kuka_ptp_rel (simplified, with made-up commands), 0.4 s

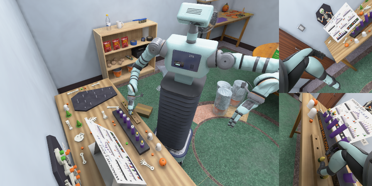R joints -9 39 -15 115 43 -63 28, 353 -286 30, 0 0 -100, 97 25 0, 14, tips 14 20 91, 14 58 92, 5 37 63. L joints 24 98 -11 118 115 -68 29, 419 350 372, 0 0 -100, -91 42 0, 81, tips 13 10 103, 18 -89 104, 3 -90 105. Torso joints 330. Base. Camera 1057 179 957, -67 -37 -65, -47 88 -2

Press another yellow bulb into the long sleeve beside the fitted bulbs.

R: PTP_REL {A1 0.05, A2 -0.67, A3 -0.72, A4 -2.00, A5 -1.21, A6 2.14, A7 -1.19}
R: GRIP(7.4)
R: SET_thumb({thumb_x 1.0, thumb_y 3.3, thumb_z 0.1})
R: SET_index({index_x 1.8, index_y -7.4, index_z 0.2})
